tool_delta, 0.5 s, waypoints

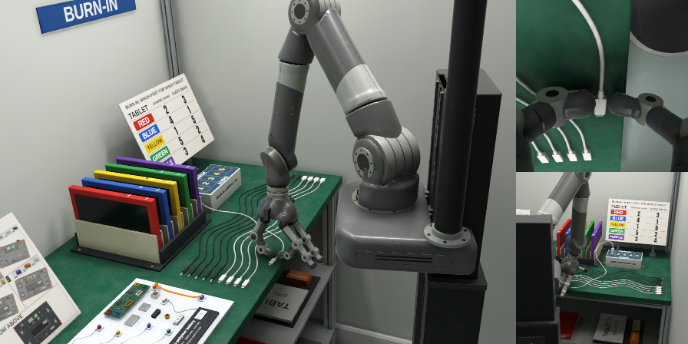R 0 844 1277, -8 97 -24, 87 -5 -50, 10, tips 0 -18 158, 30 122 160, 0 15 160, -30 125 156. Base. Camera 854, -2 41 91, 100 6 0

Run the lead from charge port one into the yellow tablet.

R501500504501501500494t500505500i500503497m500495500r500500500 B500500500
